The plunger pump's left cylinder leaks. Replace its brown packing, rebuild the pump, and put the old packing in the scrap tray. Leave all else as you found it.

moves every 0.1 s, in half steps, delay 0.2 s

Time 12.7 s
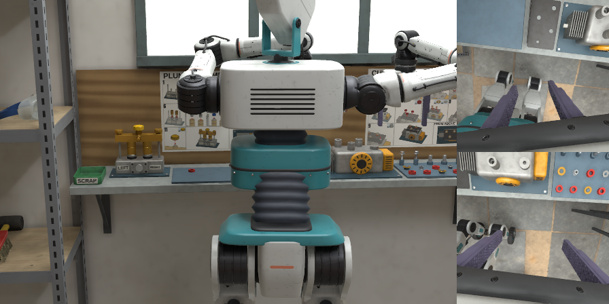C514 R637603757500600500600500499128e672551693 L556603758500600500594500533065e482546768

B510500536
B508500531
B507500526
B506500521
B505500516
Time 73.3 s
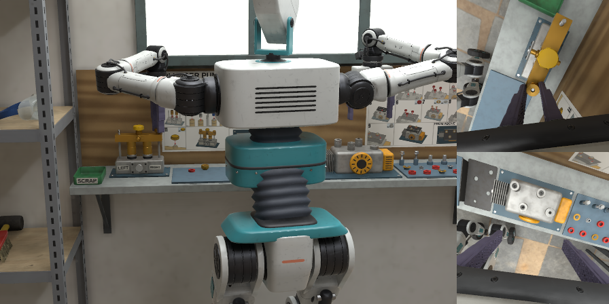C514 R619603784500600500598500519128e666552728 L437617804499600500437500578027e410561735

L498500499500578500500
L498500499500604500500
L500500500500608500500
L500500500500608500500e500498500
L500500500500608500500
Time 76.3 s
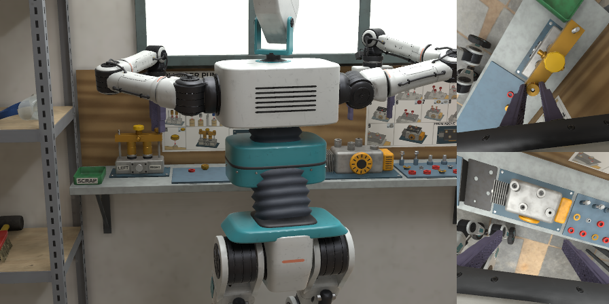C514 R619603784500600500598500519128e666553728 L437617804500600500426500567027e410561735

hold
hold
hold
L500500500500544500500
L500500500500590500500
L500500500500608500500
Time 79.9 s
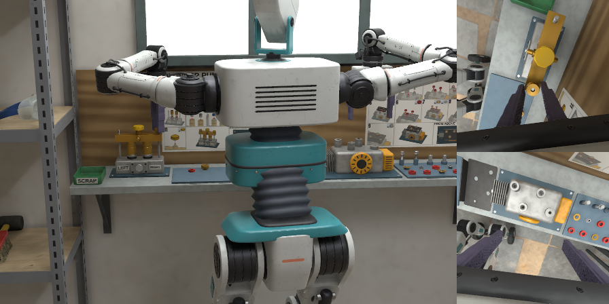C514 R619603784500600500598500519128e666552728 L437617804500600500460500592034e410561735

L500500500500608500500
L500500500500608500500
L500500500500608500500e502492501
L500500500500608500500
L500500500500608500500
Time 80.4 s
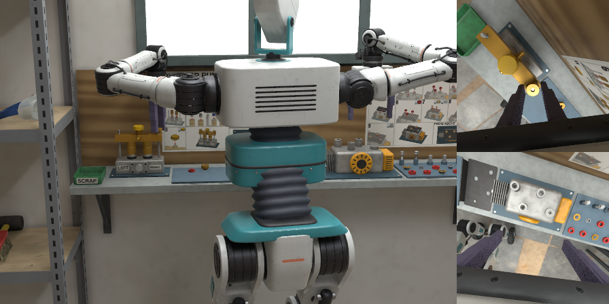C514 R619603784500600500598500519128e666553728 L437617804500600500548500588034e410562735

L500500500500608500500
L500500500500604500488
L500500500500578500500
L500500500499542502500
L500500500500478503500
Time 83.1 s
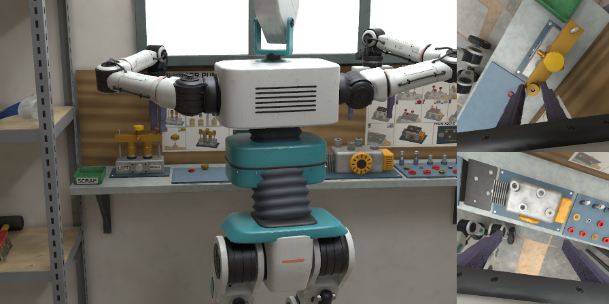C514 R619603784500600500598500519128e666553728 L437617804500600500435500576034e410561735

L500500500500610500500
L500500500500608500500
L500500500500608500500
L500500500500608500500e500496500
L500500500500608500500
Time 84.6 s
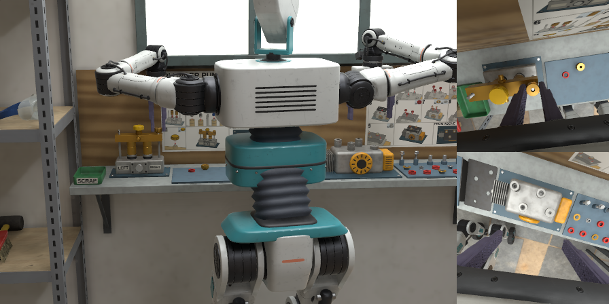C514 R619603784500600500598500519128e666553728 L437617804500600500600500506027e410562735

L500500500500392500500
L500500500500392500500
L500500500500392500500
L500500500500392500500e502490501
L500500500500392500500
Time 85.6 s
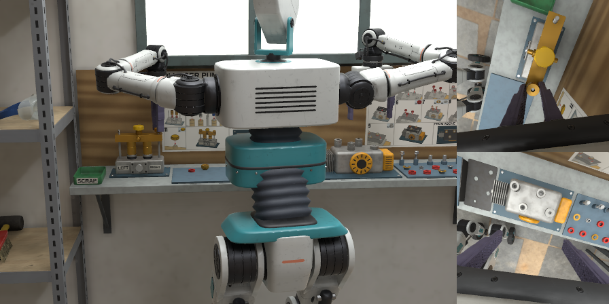C514 R619603784500600500598500519128e666552728 L437617804500600500443500582027e410561734

L500500500500578500500
L500500500500604500500
L500500500500608500500
L500500500500608500500
L500500500500608500500
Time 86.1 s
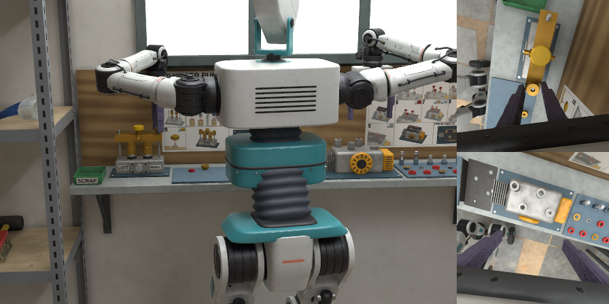C514 R619603784500600500598500519128e666553728 L437617804500600500469500595034e410561735

L500500500500608500500e500498500
L500500500500608500500
L500500500500608500500
L500500500499608502500
L500500500500608500500
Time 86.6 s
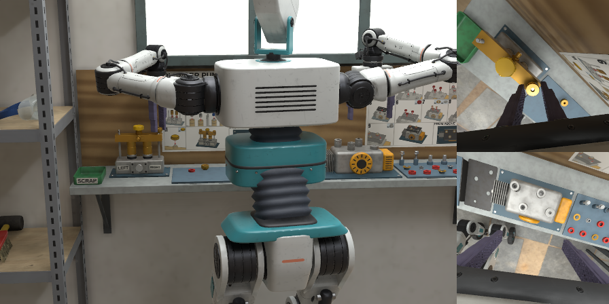C514 R619603784500600500598500519128e666553728 L437617804500600500565499576034e410562735

L500500500500604500488
L500500500500578500500
L502500501500542500500
L500500500500480500500e500494500
L500500500500422500500
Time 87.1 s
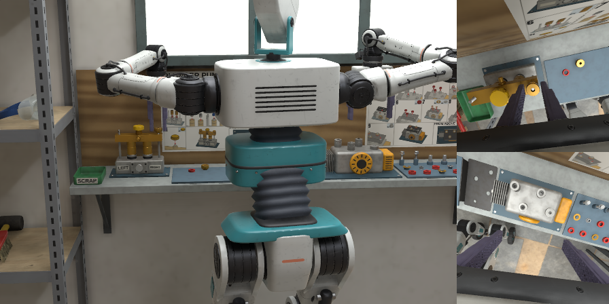C514 R619603784500600500598500519128e666553728 L437617804500600500600500499034e410563735

L500500500500396500500
L500500500500392500495
L501500498500392500500
L501500498500392500500
L501500498500392500500e502490501
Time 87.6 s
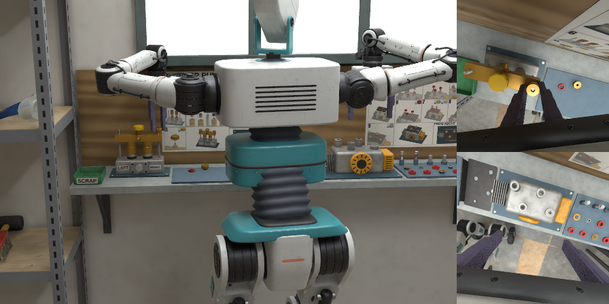C514 R619603784500600500598500519128e666553728 L437617804500600500584500554026e410562735

L500500500500392500500
L500500500500392500500
L502500501500392500500
L502500501500392500500
L502500501500396500510
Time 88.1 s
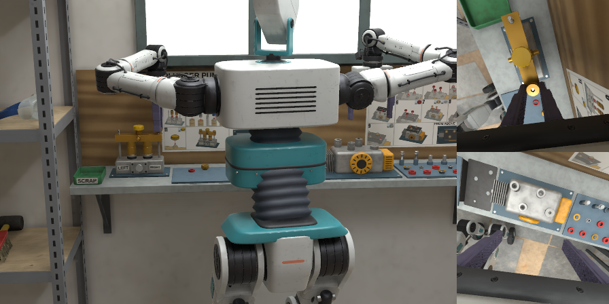C514 R619603784500600500598500519128e666552728 L437617804500600500499500600026e410561734

L502500501500420500508
L502500501500450500500
L500500500500476500500
hold
hold
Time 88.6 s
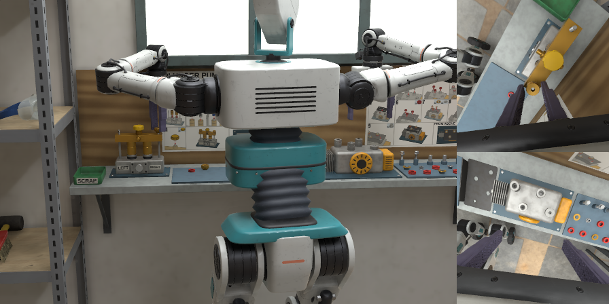C514 R619603784500600500598500519128e666552728 L437617804500600500430500571035e411561735

hold
hold
hold
L500500500500546500500
L500500500500590500500
L500500500500606500500
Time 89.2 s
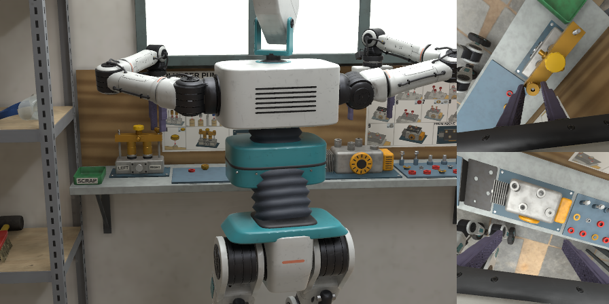C514 R619603784500600500598500519128e666553728 L437617804500600500428500569034e410561735

L500500500500608500500e500496500
L500500500500608500500
L500500500500608500500
L500502500500608500500
L500500500500608500500
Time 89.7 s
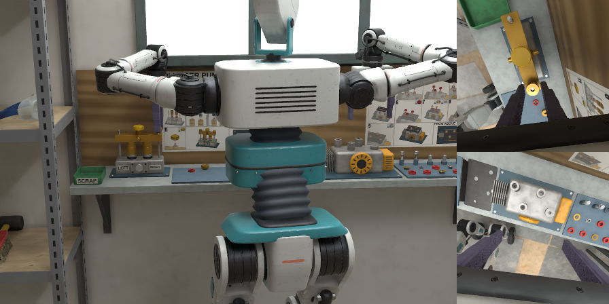C514 R619603784500600500598500519128e666552728 L437616804500600501509499600034e410561735

L500500500499608502500
L500500500499608502500
L500500500500608500500
L500500500500604500487e500496500
L500500500500578500500
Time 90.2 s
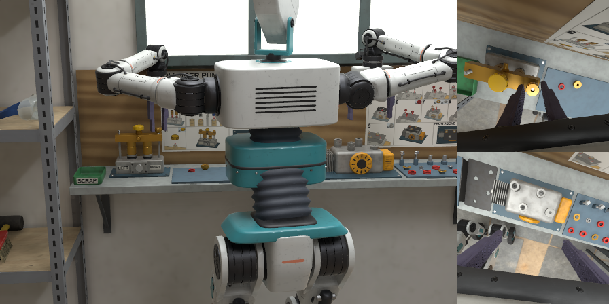C514 R619603784500600500598500519128e666553728 L437617804500600500590500544034e411562735

L502500501500542500465
L500500500500478500500
L501500498500422500500
L500500500500396500500
L500500500500392500500
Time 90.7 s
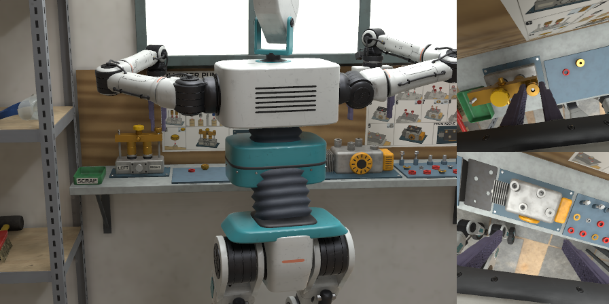C514 R619603784500600500598500519128e666553728 L437617804500600500600500506027e410562735

L501500498500392500500
L501500498500392500500e500496500
L501500498500392500500
L501500498500392500500
L500500500500392500500
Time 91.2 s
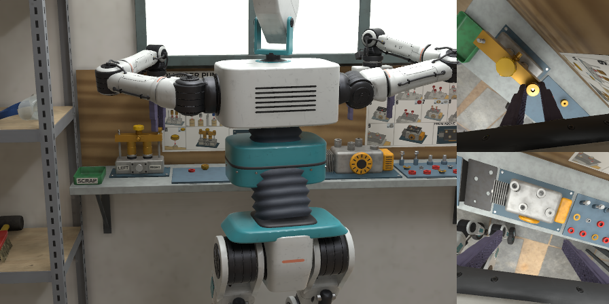C514 R619603784500600500598500519128e666553728 L437617804500600500547500588027e410562735

L502500501500392500500
L502500501500392500500e502492501
L500500500501396498500
L500500500501422498500
L500498500500452500500
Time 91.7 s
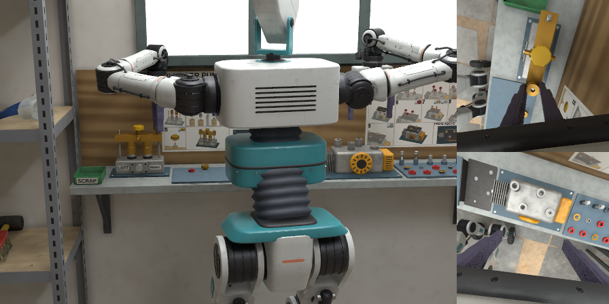C514 R619603784500600500598500519128e666553728 L437617804500600500450500587027e411561735

L500496500500476500500
hold
L500496500
hold
hold
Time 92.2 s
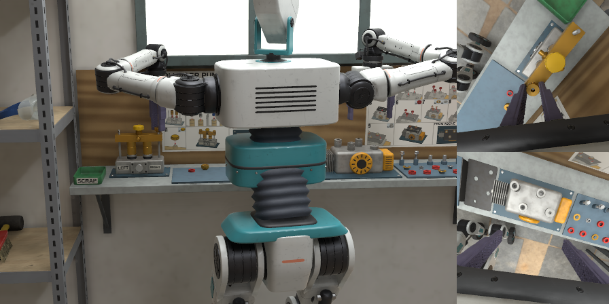C514 R619603784500600500598500519128e666553728 L437616804500600500425500566027e410561735

hold
L500482500
L503464500
L517456501500506500500
L534460502499516502500
L556474504499526502500
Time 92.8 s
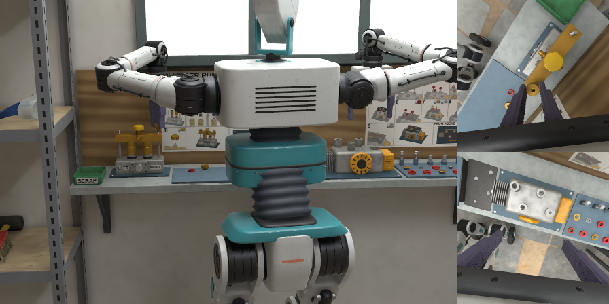C514 R619603784500600500598500519128e666553728 L437613804500600500425500567027e411559735

L574492504500532500500
L583500506500534500500
L583500506498534499500
L584500504500536497500
L583500503501536498500
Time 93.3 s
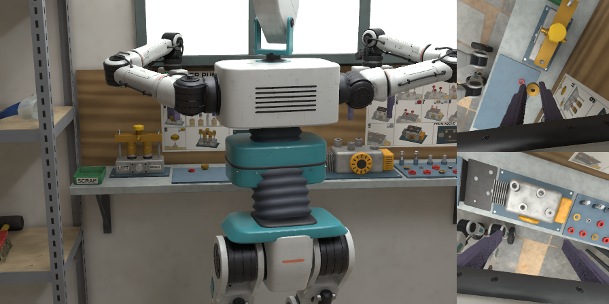C514 R619603784500600500598500519128e666552728 L453607805499600500443499582027e417556742

L581502505500534500500
L580506506500534500500e543494533
L580522506501534498500e542502531
L577538504501534498500e542514531
L560564502500526500500e531526522
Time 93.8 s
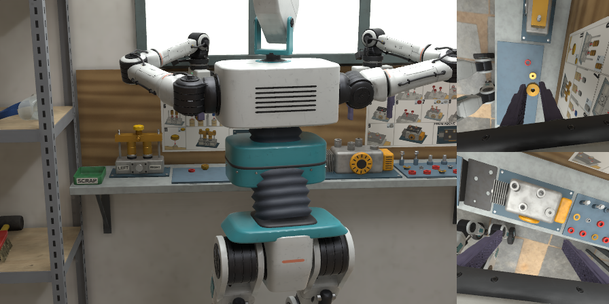C514 R619603784500600500598500519128e666552728 L476607806499600500474500596027e428556751

L539584503500516500500
L520596501500508497500
L507600501
L500596500
L497586500
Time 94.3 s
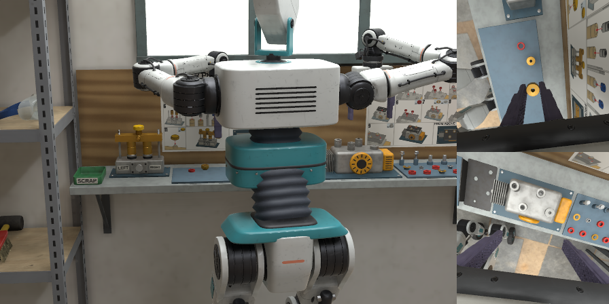C514 R619603784500600500598500519128e666552728 L489623807499600500494500600027e435563757

L500562500
L500540500
L500518500
hold
hold
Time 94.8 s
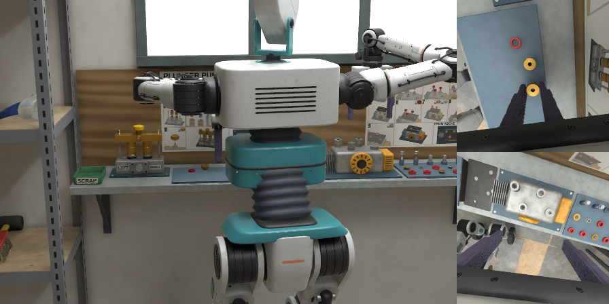C514 R619603784500600500598500519128e666553728 L490646807500600500494500600027e435573757

L500514500
L500528500
L500528500
L500518500502500501510
L500508500502500501509
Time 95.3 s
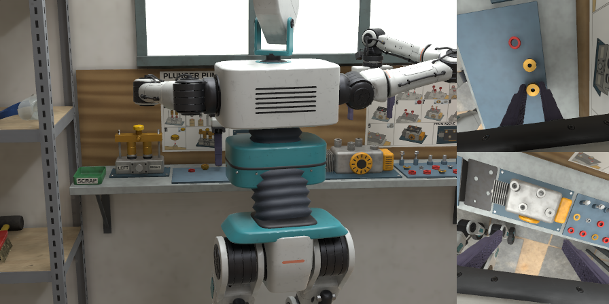C514 R619603784500600500598500519128e666553728 L490649807500600500494500600027e435575756

hold
hold
hold
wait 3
L500478500
L500454500500500500504
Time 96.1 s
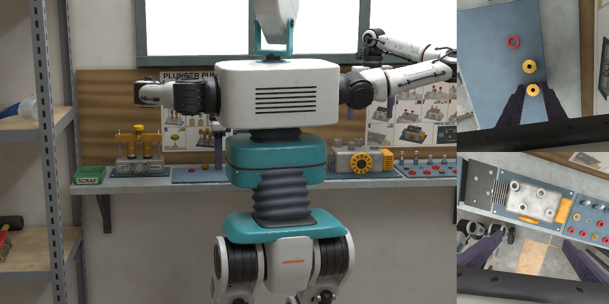C514 R619603784500600500598500519128e666553728 L490652807500600500494500600036e435576756

L500426500
L500410500500500500508
L500398500
L496396499497500500504
L483398499
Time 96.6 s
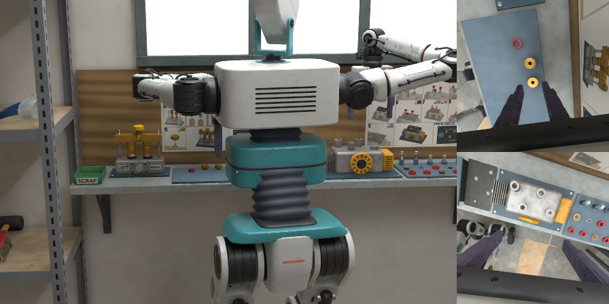C514 R619603784500600500598500519128e666553728 L490637807500600501494499600044e434569756

L466408498
L436430497500500500500
L413454496
L400478493
L397494493500500500503
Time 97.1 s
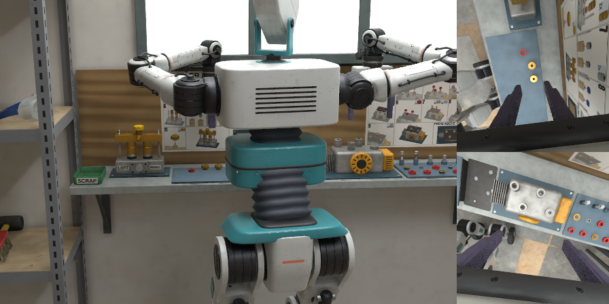C514 R619603784500600500598500519128e666553728 L484613807500600500494500600048e430558753

L394500494
L394500494
L394500494e462496458
L396502495
L401500494
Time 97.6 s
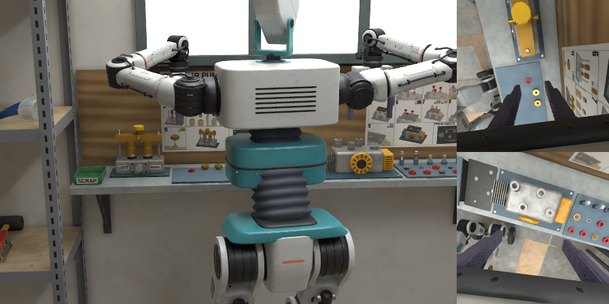C514 R619603784500600500598500519128e666553728 L456609805501600500494500600051e416559741

L410500494
L431500496
L456500497
L478500498
hold
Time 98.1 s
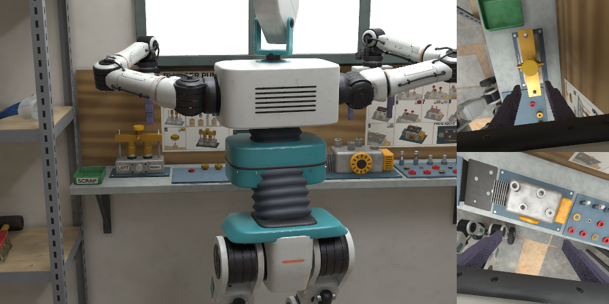C514 R619603784500600500598500519128e666553728 L430609803501600500494500600051e409559733

hold
hold
L500516503
L500534503
L500550500
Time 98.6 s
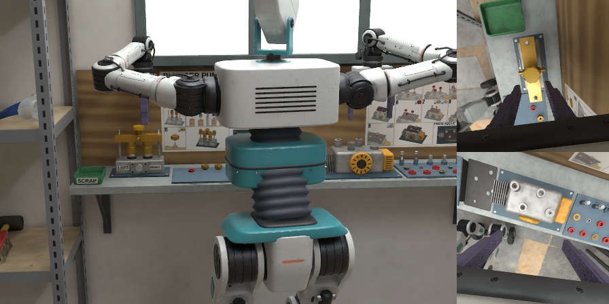C514 R619603784500600500598500519128e666553728 L426609803500600500494500600051e409559732

L500556500
L500546500
L500532500
L500522500
L500514500
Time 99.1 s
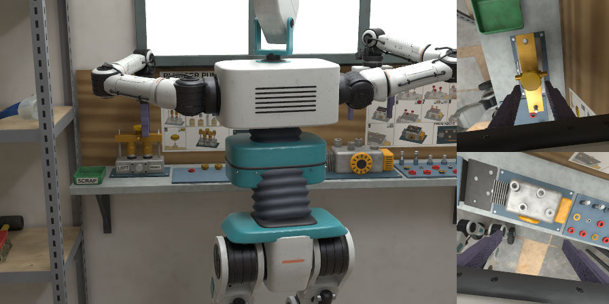C514 R619603784500600500598500519128e666553728 L426621803500600500494500600051e408564731

L502506501
hold
hold
L500500500500500500460
L500500500500500500460
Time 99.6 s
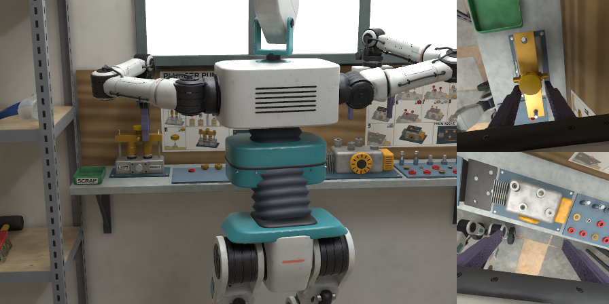C514 R619603784500600500598500519128e666553728 L426624803500600500494500600051e408565731

L500500500500500500460
hold
hold
L500500500500500500466
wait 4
L500480500
L500460500
L500440503
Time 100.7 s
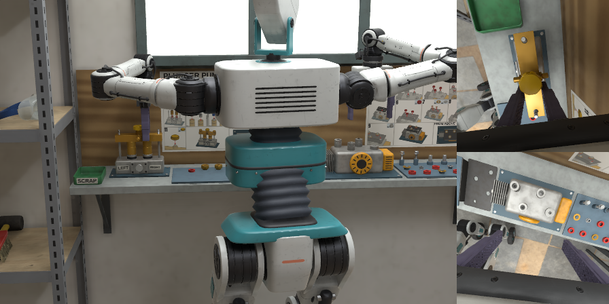C514 R619603784500600500598500519128e666553728 L426624803500600500494500600034e408565731

L503430500
L515434491
L531446484
L560468471
L585486459
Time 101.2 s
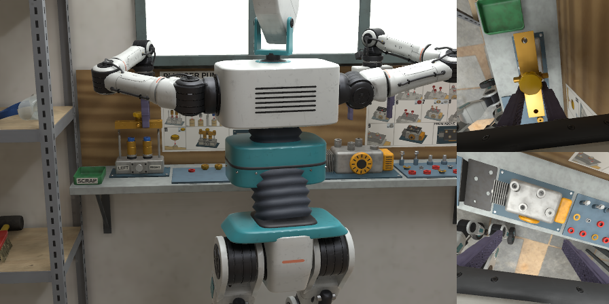C514 R619603784500600500598500519128e666552728 L427612803501600500494500600034e408560732

L596496452e502492501
L599496452e506490508
L600496450e510492513
L602498451e515492520
L600506453
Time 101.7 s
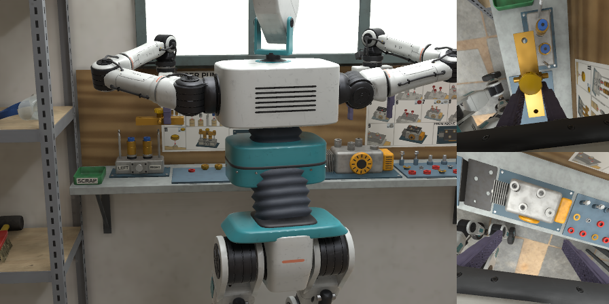C514 R619603784500600500598500519128e666552728 L446607794500600500494500600034e409558731

L595520453
L578550461
L557578471
L531596484
L512602494
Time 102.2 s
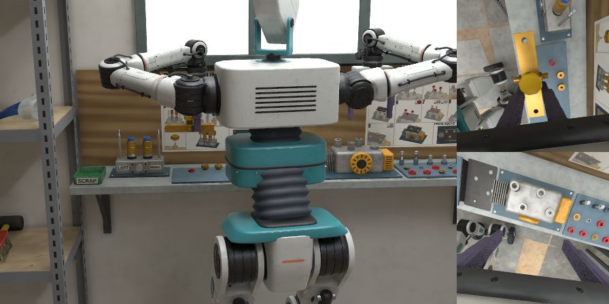C514 R619603784500600500598500519128e666552728 L474613780500600501494499600034e413559738

L501602498499500502500
L498594499e502538501
L500570500e500524500
L500544500
L500518500
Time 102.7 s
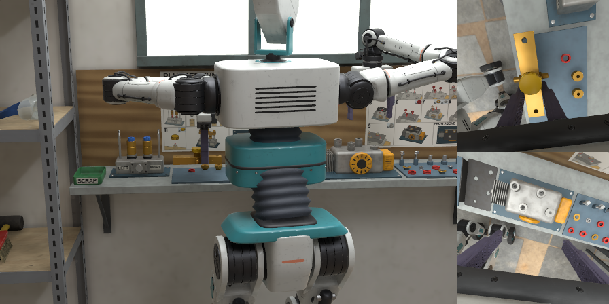C514 R619603784500600500598500519128e666553728 L479641778500600500494500600034e414571740

hold
hold
hold
hold
L498508499
L498520499
